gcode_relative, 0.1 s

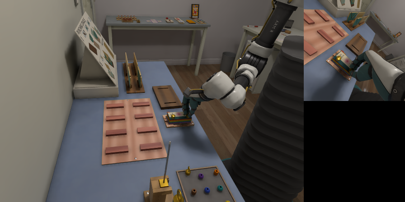R 266 -382 819, 0 -1 -100, -58 -82 0, 5, tips 14 37 125, 24 56 125, 7 57 125, -10 40 66, -21 39 60. Base. Camera 892 -176 1310, -70 -44 -57, -56 82 5

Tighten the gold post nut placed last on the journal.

G91 G1 X0.0 Y0.1 Z3.1 A0.0 B-0.1 C0.7 S1.9
